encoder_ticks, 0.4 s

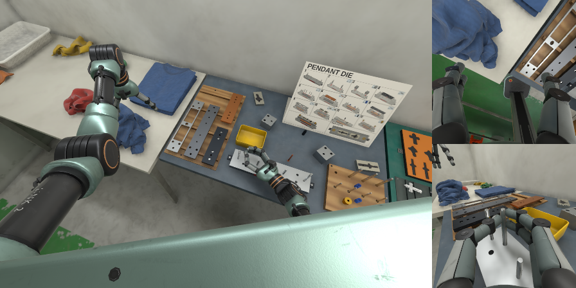R joints -15 9 73 -40 41 131, 474 -201 88, 89 46 -6, 46 -89 0, 5, tips 0 -12 145, 12 10 146, -12 10 146. L joints 51 0 48 0 -99 90, 657 238 218, 0 0 -100, 0 -100 0, 126, tips 0 75 145, 12 -74 147, -12 -74 147. Torso joints 863. Base. Camera 120 -10 807, 50 -7 -87, -14 -99 0
1873,2151,2874,1587,2511,3539,5,0,-12,145,12,10,146,-12,10,146,2629,2048,2593,2048,921,3072,126,0,75,145,12,-74,147,-12,-74,147,863,0,0,2048

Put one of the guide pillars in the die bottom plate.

1881,2147,2852,1593,2521,3526,0,0,-2,141,12,2,143,-12,2,143,2630,2048,2592,2047,922,3072,126,0,75,145,12,-74,147,-12,-74,147,863,0,0,2048
